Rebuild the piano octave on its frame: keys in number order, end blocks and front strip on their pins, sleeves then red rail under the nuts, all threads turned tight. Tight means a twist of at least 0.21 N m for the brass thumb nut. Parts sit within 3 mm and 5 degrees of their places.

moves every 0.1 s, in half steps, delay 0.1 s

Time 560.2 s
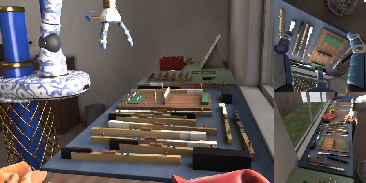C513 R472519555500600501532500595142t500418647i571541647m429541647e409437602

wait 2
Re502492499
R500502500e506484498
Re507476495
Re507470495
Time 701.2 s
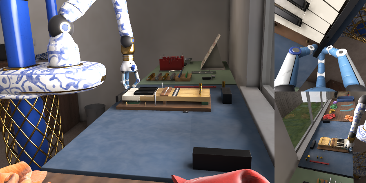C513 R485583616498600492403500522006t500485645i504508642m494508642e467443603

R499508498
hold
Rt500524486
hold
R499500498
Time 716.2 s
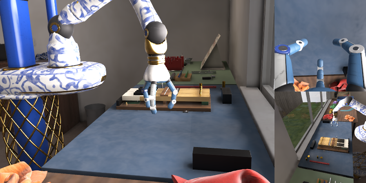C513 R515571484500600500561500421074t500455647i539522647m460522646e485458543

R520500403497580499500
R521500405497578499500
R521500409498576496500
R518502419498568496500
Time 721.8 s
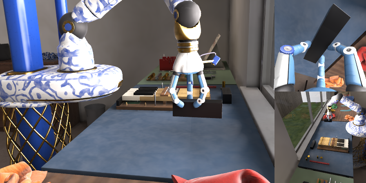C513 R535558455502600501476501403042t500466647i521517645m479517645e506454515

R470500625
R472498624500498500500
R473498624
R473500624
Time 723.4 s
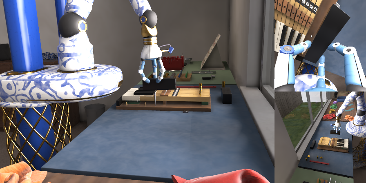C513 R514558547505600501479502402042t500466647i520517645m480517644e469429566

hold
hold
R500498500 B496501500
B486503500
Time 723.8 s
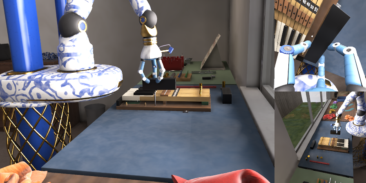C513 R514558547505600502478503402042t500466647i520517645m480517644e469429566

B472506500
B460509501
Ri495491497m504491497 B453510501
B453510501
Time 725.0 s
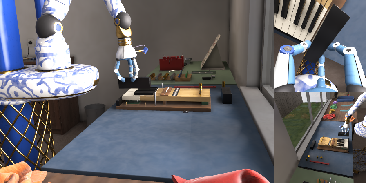C513 R487558560505600502478503402042t500466647i520517645m480516644e442429579

hold
R499520498500502500500
R497542499500504500500
R500556500
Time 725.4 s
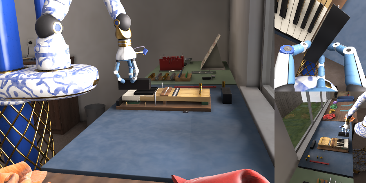C513 R487561560505600502478503403042t500466647i520517645m480516644e443430579

R500558500
R497552499
R499542498
R500528500
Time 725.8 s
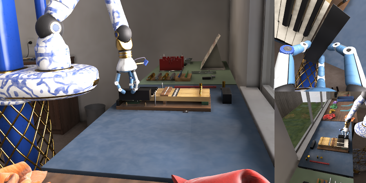C513 R487573560504600501477502403042t500466647i520517645m480516644e454436578

R500520500
R500514500e513512501
R500512500e510510504
R500508500e506506500
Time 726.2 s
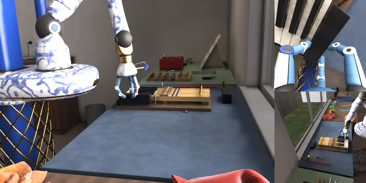C513 R487578560505600502477503403042t500466647i520517645m480516644e459439577

Ri494492497m505492498
hold
hold
Rt500513496i496494497m504494497
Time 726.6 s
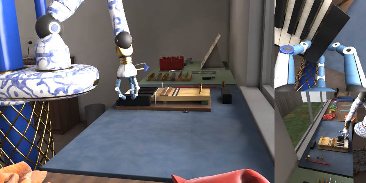C513 R487578560505600502477503403041t500466647i520517645m479517644e460440577

Rt500506498i503498500m498498500
Rt500498500i510502502m490502502
Rt500495500i513504502m488503502
Ri513503502m487503502
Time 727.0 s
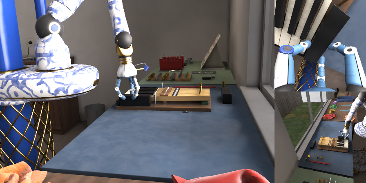C513 R487578560505600502477503403048t500464647i524518646m475518645e460440577

Rt500496500i509501501m491502501
Rt500499500i503500500m496500500
Rm499500500
Rm501500500
Rm501500500
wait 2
R500480500t500494500i505503500m495503500
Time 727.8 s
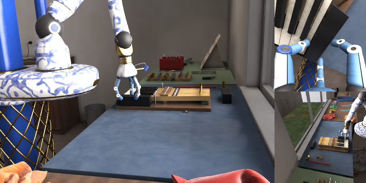C513 R487578560505600502477503403063t500461647i534520646m466520647e460440577

R505460502500498500500
R519446503500490500500i505503500
R539444505498478501500
R567462511496462502500
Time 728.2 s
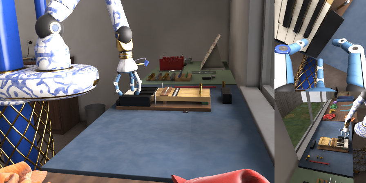C513 R488571561505600502480503402072t500455647i538522646m462522647e454436578

R593484515496448502500
R611498517496436502500
R618500518496432502500
R621500519497432499500
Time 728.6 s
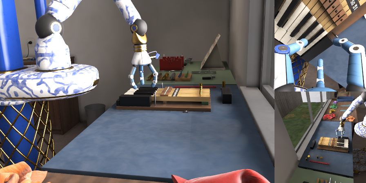C513 R506566564503600501515501401074t500455647i539523646m461523647e457440582

R621500519497430499500e557554496
R621500519498430501500e559558491
R621500519498430501500e562564483
R621500519500430500500e563570474
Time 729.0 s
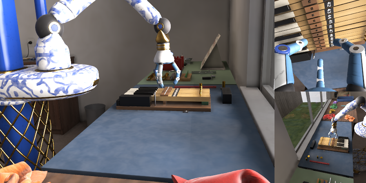C513 R531566568501600500561499421074t500455647i539523646m461523647e469452581

R619502520500432500500
R607502518500438500500
R593506515502446499500
R567514511502462499500
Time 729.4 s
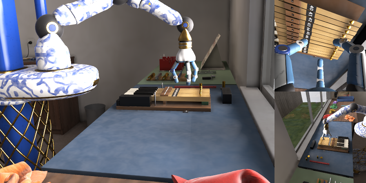C513 R555566572500600499591500459074t500455647i539523646m461523647e482468575

R541520509502478499500
R519514505502490499500
hold
hold
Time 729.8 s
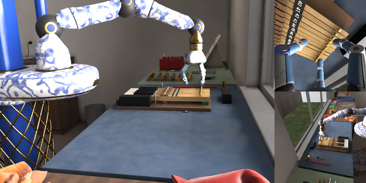C513 R565569573499600499597501477074t500455647i539523646m461523647e488481570

hold
hold
hold
B502501500
B508505500
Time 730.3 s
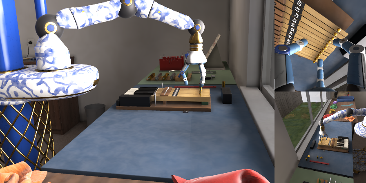C513 R565569573500600500597500477074t500455647i539523646m461523647e488481570

B516510500
B524515500
B530519500
B535523500
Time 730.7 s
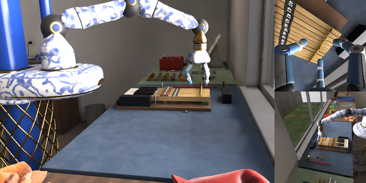C513 R572569576500600500597500477074t500455647i539523646m461523647e495481572

B539525500
B540525500
R500500500 B538524499
B534522499
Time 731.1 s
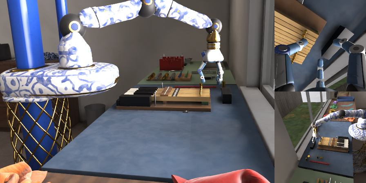C513 R589570582500600500597500477074t500455647i539523646m461523647e512481578

B529519500
B523515500
B516510500
hold
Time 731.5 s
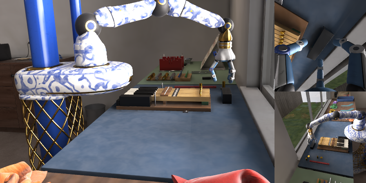C513 R604570587500600500597500477074t500455647i539523646m461523647e527481583

hold
hold
hold
hold
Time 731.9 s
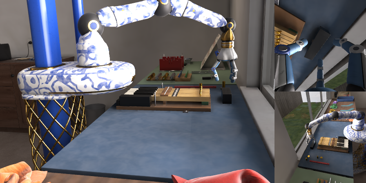C513 R605569587500600500597500477074t500455647i539523646m461523647e528481584

R505508491
R508518484500502500500
R507540486
R502554495
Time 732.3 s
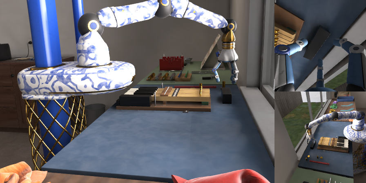C513 R606571586500600500597500477074t500455647i539523646m461523647e529483583

R500552500500500500500
R500538500t500503500i498499500m502499500
R500526500t500509500i493496500m507496500
R498520501t500512500i490494500m510494500
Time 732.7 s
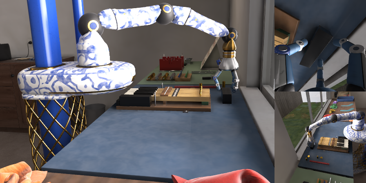C513 R607581585499600500597501476074t500455647i539523646m461523647e531490581

R500512500t500512500i490494500m510494500
Rt500505500i490494500m510494500
Rt500502499i498498499m502498499
Rt500507497i494495497m506495497
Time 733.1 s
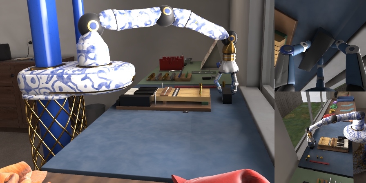C513 R607584585499600500597501476053t500465647i530518647m471518647e531492581

Rt500513495i490492495m510492495
hold
Rt500515496i490491496m510490496
Ri493491497m507490497
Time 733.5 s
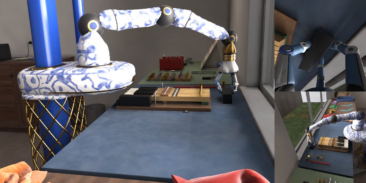C513 R607584585499600500597501476047t500466646i525517645m475517645e531492581

Rt500514496i495490497
Rt500514496i496490498m505490497
R500492500
R500476500i496490498m504489497
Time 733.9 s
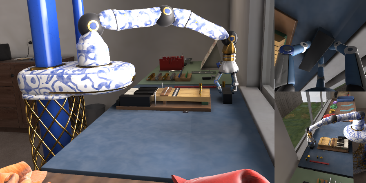C513 R607584585499600500597501476045t500466646i524516645m476516645e531492581

R500450500
R498420501
R496402500i491493496m509493496
R494400500
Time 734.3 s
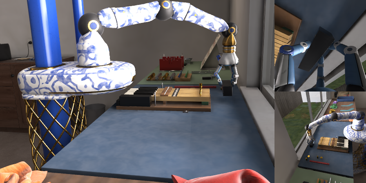C513 R607572585500600500597500476045t500465647i524516645m476516645e530485582

R480422504498492501500
R455454512498480501500i495491498
R425480523500468500500i496491498m505491498e452414540
R399492527498458501500e436406539
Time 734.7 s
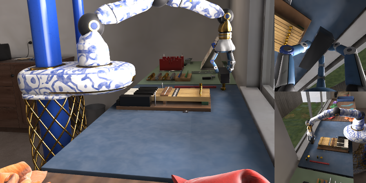C513 R600559587500600500599500486042t500466647i520517644m479517644e525470585

R383496531498452501500e431406531
R378498535498450501500
R378498535498448501500i497490497m504490497
R378500535496448502500
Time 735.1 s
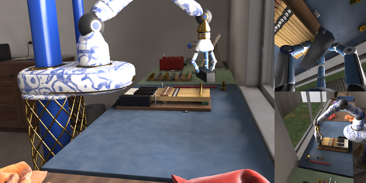C513 R576558594502600499598498521042t500466647i521516644m480516645e511450591

R378500535496448502500
R378500535496450502500i494493498m506492497
R378498535496450502500
R378498535496448502500
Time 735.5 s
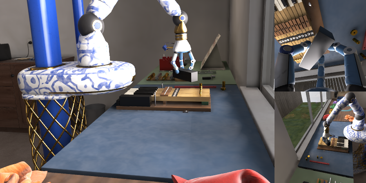C513 R550558601503600498584498555042t500466647i521516644m480516645e496437591

R378498535496448502500
R379498537496450502500
R381498537496450502500i496491497e437474505
R380500535496450502500e437478505
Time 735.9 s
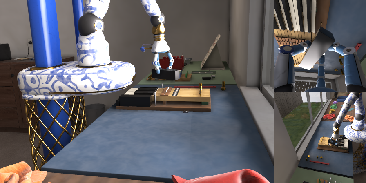C513 R525558608505600497557500582041t500466647i520517644m480516645e483428591

R388502532496454502500e445482503
R405504527496460502500e457488505
R432516519499470503500e478500516
R462538512499484503500e507516532
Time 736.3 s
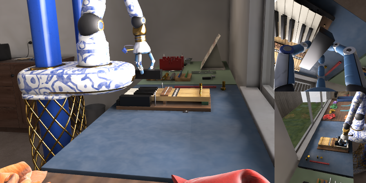C513 R503559614506600496528502596041t500466647i520516644m480516645e471424592

R484550504e525528539
R496550502500498500500
R500536500
R500516500
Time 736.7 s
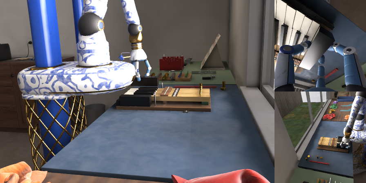C513 R500569615506600496523502597041t500466647i520516644m480516645e474429599

hold
hold
R500516500
R501532502502500499500
